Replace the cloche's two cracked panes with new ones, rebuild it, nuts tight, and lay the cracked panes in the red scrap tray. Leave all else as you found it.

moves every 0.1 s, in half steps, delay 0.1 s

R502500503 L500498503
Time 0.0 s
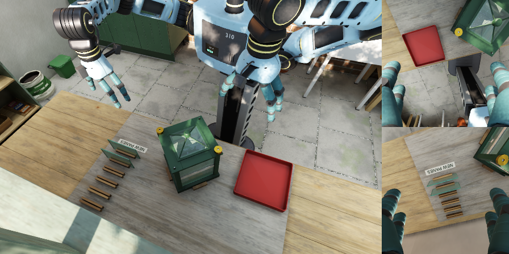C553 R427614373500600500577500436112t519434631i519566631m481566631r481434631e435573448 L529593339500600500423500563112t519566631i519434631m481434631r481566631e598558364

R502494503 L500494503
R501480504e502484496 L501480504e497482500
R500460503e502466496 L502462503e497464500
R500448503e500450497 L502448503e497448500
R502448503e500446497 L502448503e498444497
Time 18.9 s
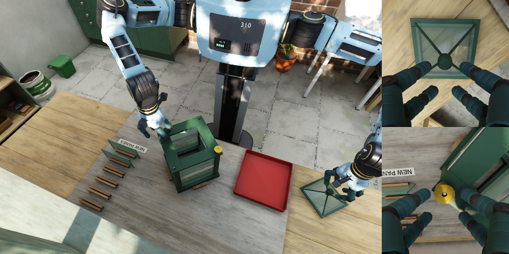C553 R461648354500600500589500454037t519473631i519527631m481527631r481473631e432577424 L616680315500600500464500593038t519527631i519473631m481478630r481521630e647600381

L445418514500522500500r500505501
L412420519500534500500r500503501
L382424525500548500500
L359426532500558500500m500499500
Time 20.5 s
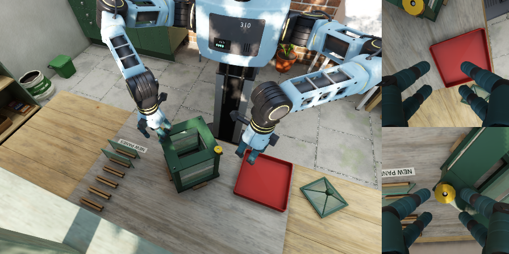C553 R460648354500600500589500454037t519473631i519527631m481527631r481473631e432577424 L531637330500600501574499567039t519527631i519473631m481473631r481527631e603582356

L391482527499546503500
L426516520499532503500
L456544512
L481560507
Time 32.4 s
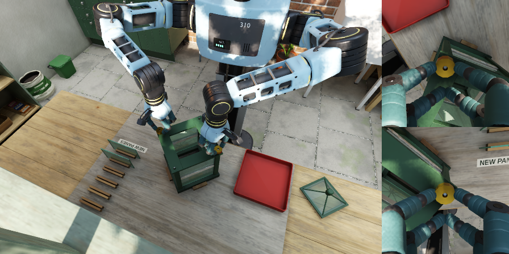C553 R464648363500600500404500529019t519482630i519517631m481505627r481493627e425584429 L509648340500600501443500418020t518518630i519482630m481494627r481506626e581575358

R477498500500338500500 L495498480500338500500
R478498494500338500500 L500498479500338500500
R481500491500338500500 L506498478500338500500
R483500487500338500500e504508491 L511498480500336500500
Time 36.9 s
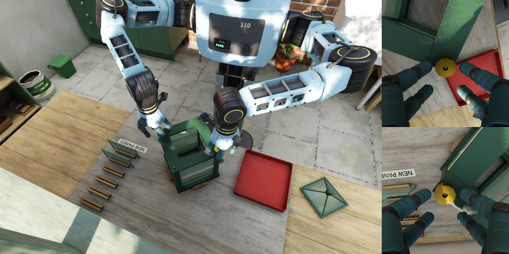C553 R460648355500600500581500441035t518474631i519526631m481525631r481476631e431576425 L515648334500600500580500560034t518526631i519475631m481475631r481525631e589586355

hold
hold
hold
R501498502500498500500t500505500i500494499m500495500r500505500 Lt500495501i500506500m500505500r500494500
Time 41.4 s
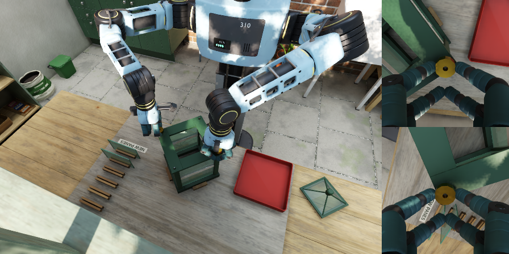C553 R458648359500600500491500400024t519480631i519520631m481507628r481492627e425588428 L511648333500600500592500461024t518520632i519480631m481492627r481507627e579570361

R511500523500652500500t500493500i500508500m500513502r500488502e496490509 L485500518500650500500t500507500i500492500m500488503r500513503
R515500521500658500500i500507500m500514503r500486503 L487500521500658500500t500507499i500496500m500487503r500515503
R520500518500662500500t500498500i500502500m500513503r500488503 L491500524500660500500t500503500i500498500m500488503r500513503
R524500516500662500500r500492502 L497500527500662500500t500499500r500509502e505516493
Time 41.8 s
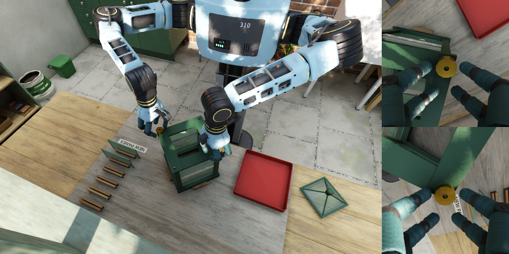C553 R460648362500600500422500438037t519474631i519527631m481520630r481480630e424587430 L508648336500600500536500407036t518527631i519475631m481480630r481520630e579574360

R527498510500662500500m500505501r500495501 L502498527501660502500
R528498504501662502500 L508498525501660502500m500497501
R528498500501662502500e512484486 L514498524501660502500
R526498494501662502500 L518500522500662500500r500501500
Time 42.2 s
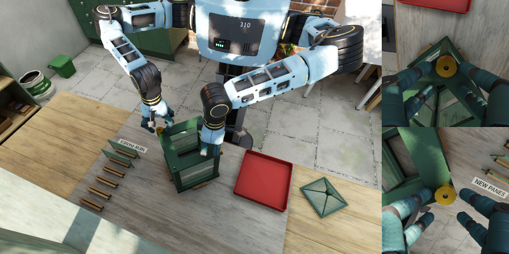C553 R463648363500600500402500517035t519475631i519526631m481524631r481476631e425585429 L508648340500600501454501411034t518525631i519475631m481476631r481524631e581576358

R523498489500662500500 L522500517500662500500
R520498483498662501500 L524498514500662500500e525514492
R515498482498662501500 L527498510500662500500e525514492
R511500480500662500500 L528500504500662500500e525514492
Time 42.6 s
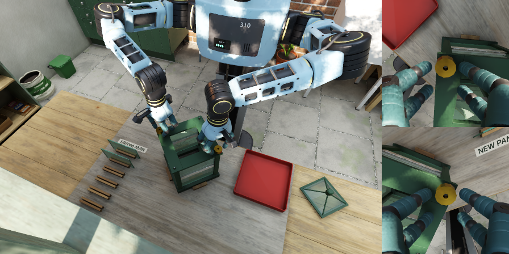C553 R467648361500600500448500585035t519475631i519526631m481525631r481475631e428583426 L511648342501600500403501476034t518525631i519475631m481475631r481525631e585578357

R507498477500662500500 L527500498500662500500e525518492
R502498476500662500500 L525500495501662502500e524516493
R496498477501660502500 L523500489500660500500e521522492
R491498480500660500500 L520498486500660500500e518518494
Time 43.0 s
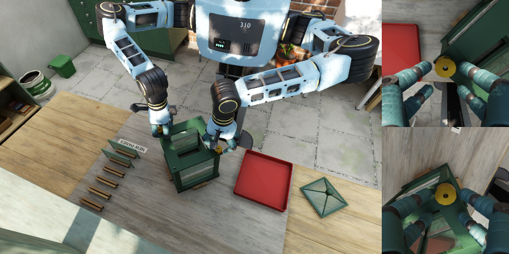C553 R467648357500600500529500596035t519475631i519526631m481525631r481475631e430581424 L515648341500600500418500557034t518525631i519475631m481475631r481525631e589580356

R487498482500662500500 L517498481500662500500
R483500487498662501500 L510498478500662500500
R480498489499662503500 L507500477500662500500
R476500495501662502500e508484498 L500500477500662500500
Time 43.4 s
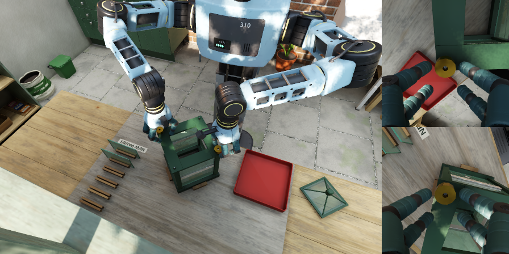C553 R465648354500600500591500542035t519475631i519526631m481525631r481475631e431580423 L517648338500600500488500599034t518525631i519475631m481475631r481525631e591583355

R475498501500662500500 L496500477500662500500
R476498507500662500500 L491498480500662500500
R478498510500654500500 L488498484500654500500e481510499
R483498510500614500500 L489498490500614500500e484506500
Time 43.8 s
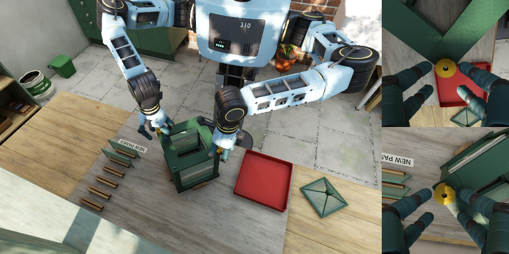C553 R461648354500600500592500460035t519475631i519526631m481525631r481475631e432577424 L516648334500600500566500575034t518525631i519475631m481475631r481525631e590586355

R491498508500568500500 L494498494500568500500
hold
hold
hold
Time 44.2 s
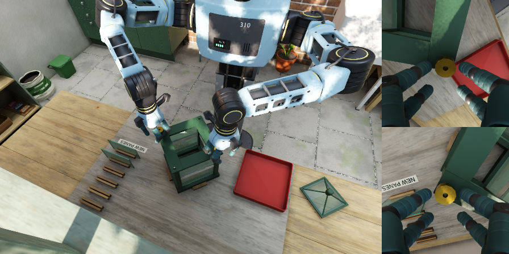C553 R460648355500600500576500435035t519475631i519526631m481525631r481475631e431576425 L515648333500600500585500553034t518525631i519475631m481475631r481525631e589586355

hold
R501500502500498500500t500505500i500495500m500495500r500505500 Lt500494500i500505500m500506500r500495500
R503500501500496500500i500489500r500510500 L502500503500496500500
R503500501500492500500t500505500i500490500r500506500 L502500503500492500500t500494500i500505500
R504498500500482500500t500505500i500496500m500495500r500504500 L503500505500482500500t500494500i500505500m500506500r500495500
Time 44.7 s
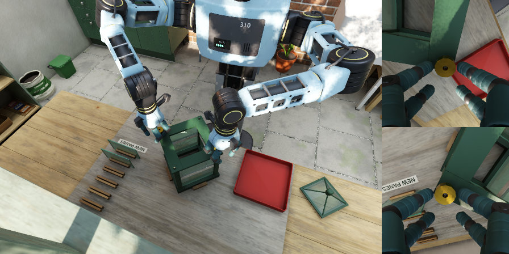C553 R460648355500600500576500436025t519479631i519520631m481521631r481481631e431577424 L515648333500600500585500553026t518520631i519478631m481479631r481521631e589586355

R511498498498444501500t500505500i500501500m500495500r500503500 L508498509498444501500t500499500i500505500m500505500r500495500
R516498495498402501500t500501500i500499500m500498500r500501500 L513498513498402501500i500501500r500495500
R523498496500368500500t500505498i500490497m500494498r500507498 L514498520500368500500t500494497i500508497m500506497r500494498
R526500496500350500500t500509496i500482494m500488495r500513495 L513498522500350500500t500488495i500515494m500512494r500488495
